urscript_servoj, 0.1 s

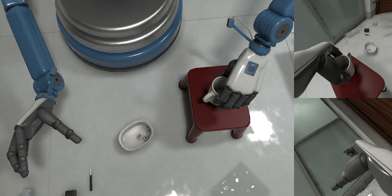R joints -3 17 -22 84 46 39 40, 726 -201 411, 82 57 8, 49 -76 43, 136, tips 21 -16 175, 30 148 177, 6 149 178, -18 150 173, -40 147 146. L joints 41 74 -90 108 20 -13 61, 536 367 279, -1 -20 -98, -93 36 -7, 69, tips 22 -22 177, 29 -113 178, 6 -112 178, -18 -106 173, -39 -108 155. Torso joints 17. Camera 839 87 1155, -32 1 -95, 9 100 -2
servoj([-0.0469, 0.3005, -0.3794, 1.4676, 0.8020, 0.6757, 0.7031]) # right
rq_move(0) # right
set_thumb([0.021, -0.016, 0.175]) # right
set_index([0.030, 0.148, 0.177]) # right
set_middle([0.006, 0.149, 0.178]) # right
set_ring([-0.018, 0.150, 0.173]) # right
set_little([-0.040, 0.147, 0.146]) # right
servoj([0.7217, 1.2893, -1.5672, 1.8883, 0.3521, -0.2257, 1.0698]) # left
rq_move(125) # left
set_thumb([0.022, -0.022, 0.177]) # left
set_index([0.029, -0.113, 0.178]) # left
set_middle([0.006, -0.112, 0.178]) # left
set_ring([-0.018, -0.106, 0.173]) # left
set_little([-0.039, -0.108, 0.155]) # left
set_torso([0.017])

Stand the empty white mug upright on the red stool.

set_thumb([0.021, -0.015, 0.175]) # right
servoj([0.7450, 1.3039, -1.6039, 1.8637, 0.4105, -0.1765, 1.0489]) # left
rq_move(154) # left
set_thumb([0.024, -0.050, 0.171]) # left
set_index([0.028, -0.093, 0.175]) # left
set_middle([0.007, -0.103, 0.177]) # left
set_ring([-0.018, -0.105, 0.173]) # left
